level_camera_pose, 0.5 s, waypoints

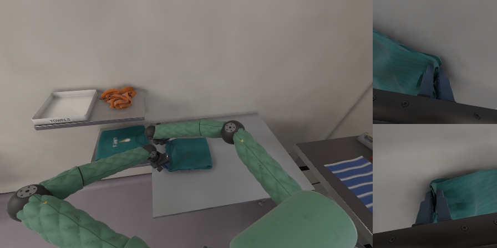R -120 937 830, 40 84 36, 88 -46 10, 8. L -99 941 623, 46 88 11, -87 48 -11, 7. Base. Camera 966, 1 67 74, 100 -2 0
R470734458540584536588454510008 L475735406546588511413548489007 B500500500

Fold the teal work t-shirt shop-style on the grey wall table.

R474725458535587535591459511008 L479726406543589511411544489007
